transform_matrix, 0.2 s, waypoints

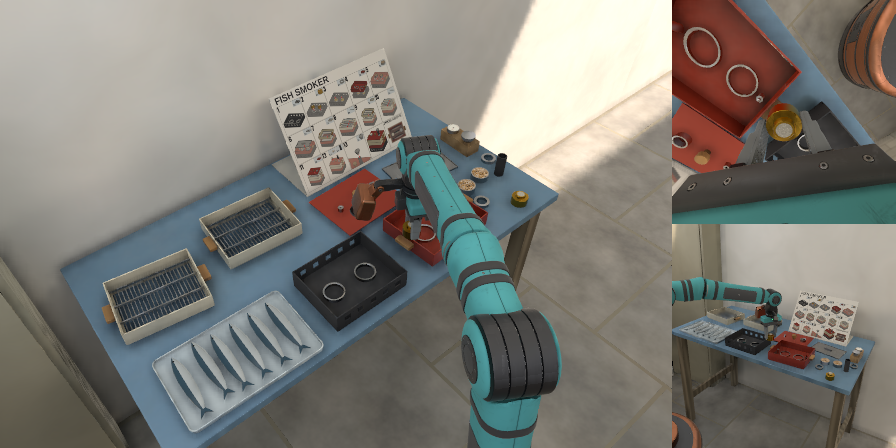R 716 -177 923, 0 0 -100, -97 25 0, 44. Base. Camera -123 334 1933, 66 -24 -72, -38 -92 -3
matrix: -0.251 -0.968 -0.002 0.716 -0.968 0.251 -0.002 -0.177 0.002 0.001 -1.000 0.923; gripper: 0.044
base: 0.000 0.000 0.000

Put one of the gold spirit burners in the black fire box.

matrix: -0.250 -0.968 -0.002 0.705 -0.968 0.250 0.005 -0.100 -0.004 0.003 -1.000 0.922; gripper: 0.034
